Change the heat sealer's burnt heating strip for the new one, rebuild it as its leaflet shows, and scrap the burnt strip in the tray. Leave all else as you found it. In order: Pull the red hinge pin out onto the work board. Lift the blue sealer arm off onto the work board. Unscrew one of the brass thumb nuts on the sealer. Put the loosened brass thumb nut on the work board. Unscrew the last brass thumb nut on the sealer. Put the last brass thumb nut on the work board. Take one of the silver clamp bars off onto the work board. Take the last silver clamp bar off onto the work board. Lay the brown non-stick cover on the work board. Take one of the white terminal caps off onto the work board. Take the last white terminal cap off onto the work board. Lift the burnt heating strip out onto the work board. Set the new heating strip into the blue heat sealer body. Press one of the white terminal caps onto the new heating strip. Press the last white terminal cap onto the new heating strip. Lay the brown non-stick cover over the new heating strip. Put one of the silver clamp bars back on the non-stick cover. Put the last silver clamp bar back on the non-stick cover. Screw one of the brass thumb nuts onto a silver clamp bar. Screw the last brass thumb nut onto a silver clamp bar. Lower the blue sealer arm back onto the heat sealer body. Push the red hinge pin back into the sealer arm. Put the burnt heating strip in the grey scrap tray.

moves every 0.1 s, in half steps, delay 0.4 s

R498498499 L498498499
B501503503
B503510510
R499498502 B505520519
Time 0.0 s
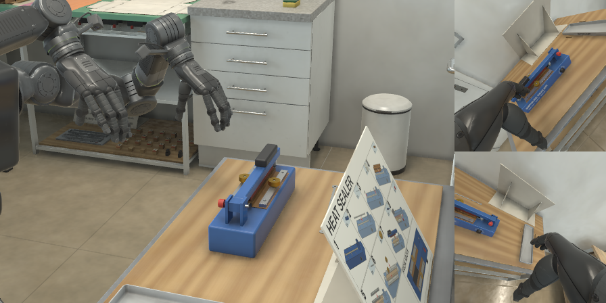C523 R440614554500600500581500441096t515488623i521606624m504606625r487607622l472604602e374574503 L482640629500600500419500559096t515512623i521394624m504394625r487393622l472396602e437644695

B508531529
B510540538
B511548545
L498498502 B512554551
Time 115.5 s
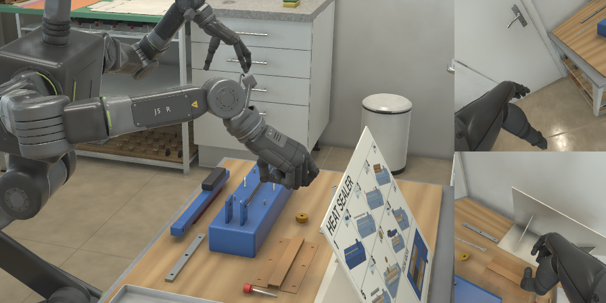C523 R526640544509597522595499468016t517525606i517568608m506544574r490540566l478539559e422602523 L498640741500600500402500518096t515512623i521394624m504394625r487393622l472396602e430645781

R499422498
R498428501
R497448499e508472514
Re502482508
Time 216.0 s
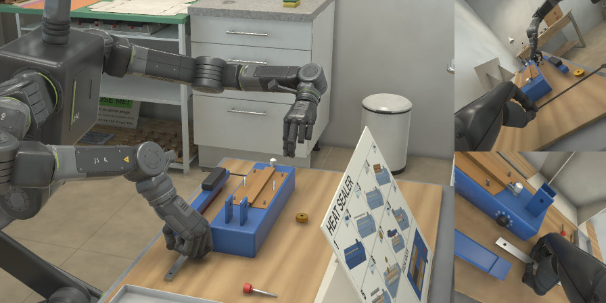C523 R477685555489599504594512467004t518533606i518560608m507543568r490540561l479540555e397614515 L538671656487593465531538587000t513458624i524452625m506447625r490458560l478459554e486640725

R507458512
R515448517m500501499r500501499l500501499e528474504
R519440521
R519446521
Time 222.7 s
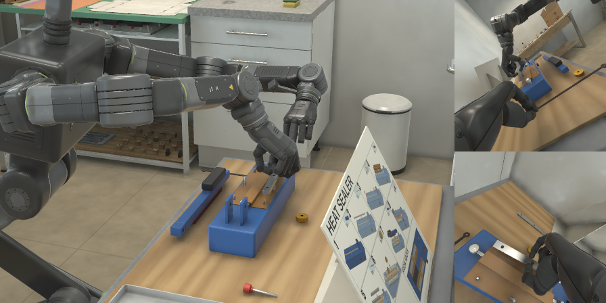C523 R525664601490599509595512471005t518532607i519559607m507545563r490543556l478542551e452599547 L538671656487593464531538587000t513458624i524452625m506447625r490458560l478459554e486640725

R497518499 Li500498500
R497520499
R496518500
R496514500
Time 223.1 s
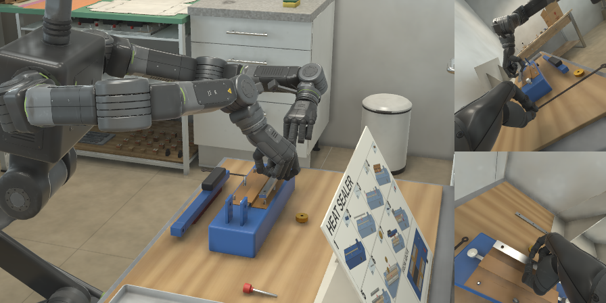C523 R524665601492599514593512465005t518532607i519559607m507545563r490543556l478542551e451600545 L538671656487593464531538587000t513458624i524452625m506447625r490458560l478459554e486640725

hold
hold
R497512499
hold
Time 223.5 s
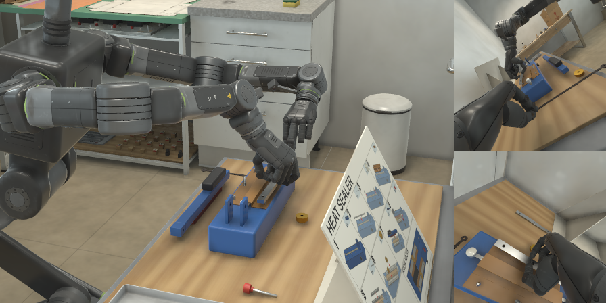C523 R525668601493599515593512465005t518532607i518559608m507545563r490543556l478542551e451602545 L538671656487593464531538587000t513458624i523452625m506447625r490458560l478459554e486640725

hold
R497504499 Li501498500
R497496499
R497486499e499488503
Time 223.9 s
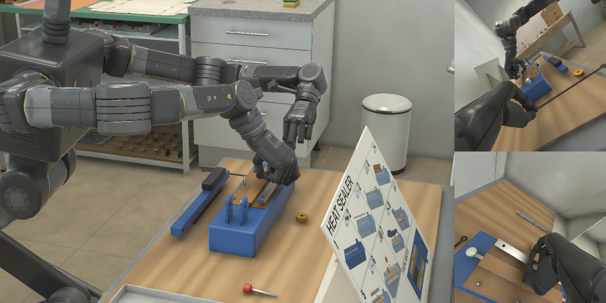C523 R525668601493599515593512465005t518532606i518559607m507545563r490543556l478542551e451602545 L538671656487593464531538587000t513458624i523452625m506447625r490458560l478459554e486640725

R496478500
R497472502
R496474500
hold
R499492498
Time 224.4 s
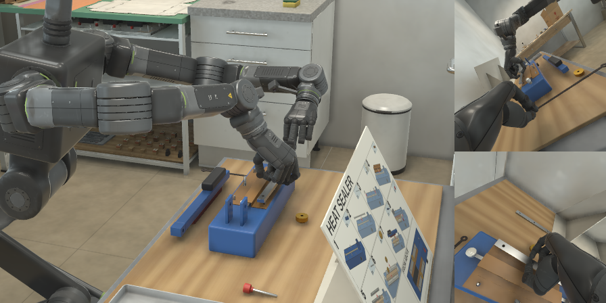C523 R525667601492599514593513465005t518532607i518559608m507545563r490543556l478542551e451602545 L538672656487593465531538587000t513458624i524452625m506447625r490458560l478459554e486641725

R500496500
hold
hold
R497498502500496500500
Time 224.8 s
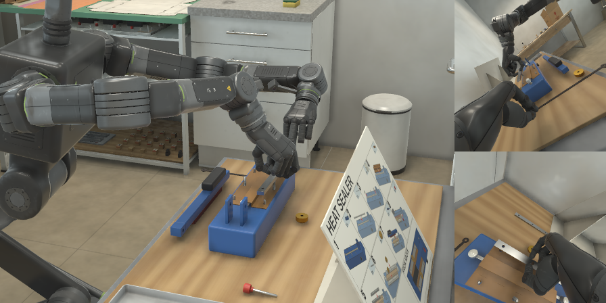C523 R524663601492599514593512465005t518532607i518559608m507545563r490543556l478542551e451600545 L538671656487593464531538587000t513458624i524452625m506447625r490458560l478459554e486640725

R497498502500492500500
R497498502
hold
hold
hold
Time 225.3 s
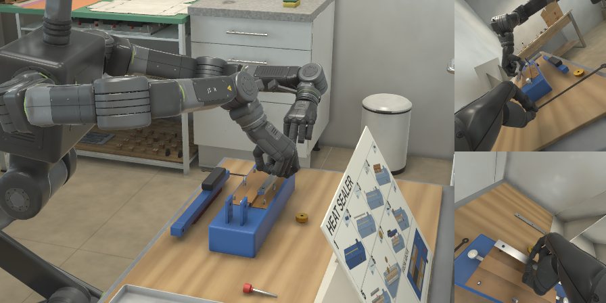C523 R524663601492599514593512466005t518532607i518559608m507545563r490543556l478542551e451599545 L538671656487593464531538587000t513458624i524452625m506447625r490458560l478459554e486641725

hold
R498504501
R498512501502502499500
R498520501
R497520499
R497524499
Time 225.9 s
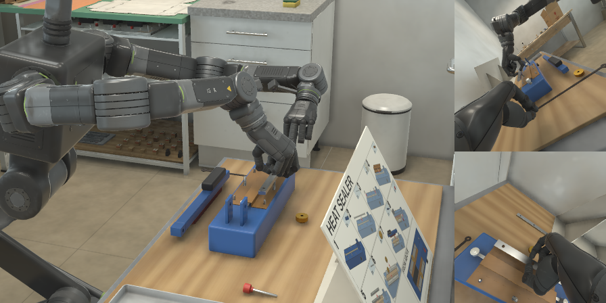C523 R524663601491599514594513468005t518532607i518559608m507545563r490543556l478542551e450600545 L538671656487593464531538587000t513458624i524452625m506447625r490458560l478459554e486641725

R496522500
R496514500
hold
hold
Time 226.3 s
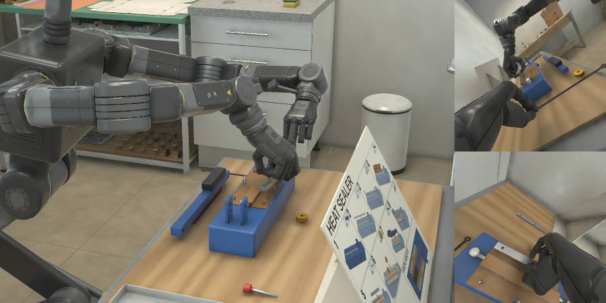C523 R525666601492599515594512468005t518532607i518559608m507545563r490543556l478542551e451601545 L538671656487593464531538587000t513458624i524452625m506447625r490458560l478459554e486640725

hold
hold
R497500499t500505497i501494497
Rt500502499i500498499
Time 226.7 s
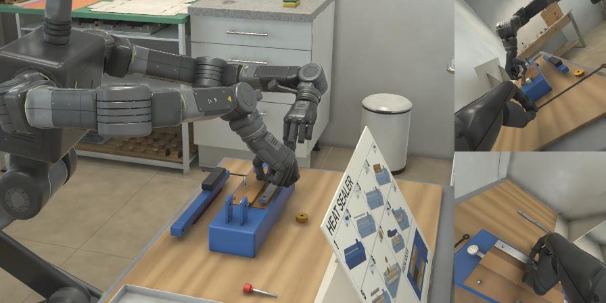C523 R524669601492599515594512468005t518533606i518560608m507545563r490543556l478542551e451603545 L538671656487593464531538587000t513458624i524452625m506447625r490458560l478459554e486640725

R497498499t500499500i500501500
R498494501
R500474500499500498500t500498500i500501500e501486506
R506458499498500497500t500497500i499504500m500499502r500499501l500499501e499478505
R516458495497500495500t500495500i499506500m500499506r500499502l500498504e503482510
R525474495497500495500m500498507r500498506l500499503e507490512
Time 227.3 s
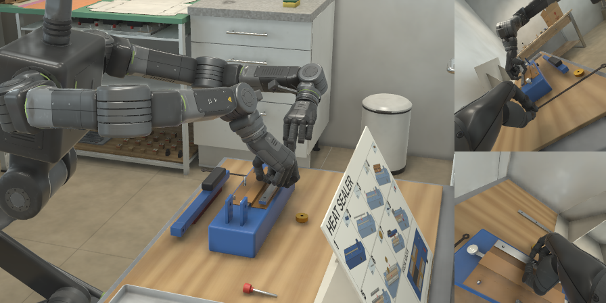C523 R524669601492599515594513468005t518533606i518560608m507545563r490543556l478542551e451603545 L538671656487593464531538587000t513458624i524452625m506447625r490458560l478459554e486641725

R537492492494500494500m500499507r500499504l501498504
R549504489493500492500i500501499m500500506r500499507l501498503
R570522484490500487500l501499503
R589534478488500484500
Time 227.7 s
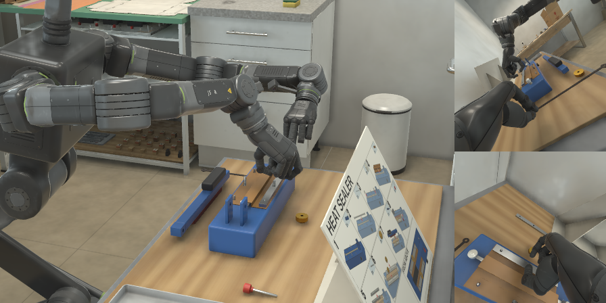C523 R526664601494599514594511468010t518529606i518564608m507544565r490542557l478541553e451600545 L538671656487593464531538587000t513458624i524452625m506447625r490458560l478459554e486640725

R600544476485500483500r500500502l501500502e543538554
R604548476484502481500l501500502e544542562
R603548479486502480500e543548570 Li500498500
R601544478486502480500
